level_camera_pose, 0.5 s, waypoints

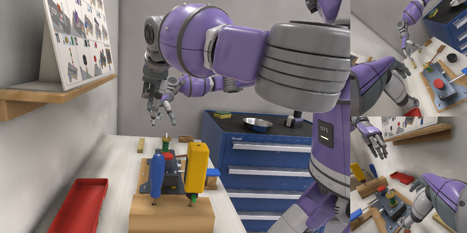R -23 252 817, 32 74 -60, -83 -9 -55, 52, tips 15 1 124, 15 94 125, 6 43 74, -10 40 66. L -49 147 589, -11 99 -2, 14 0 -99, 65, tips 15 -7 125, 24 -87 126, 6 -87 125, -10 -40 66. Base. Camera 403, 2 26 96, 100 -9 0
R494563454532574440417491445052t500500500i500500500m500500500r500500500 L488537397489599498514500401065t500500500i500500500m500500500r500500500 B500500500

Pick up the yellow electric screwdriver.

R498558459512592462427482434054t499498500i500501500m500500499 L506531374500600500512500401066
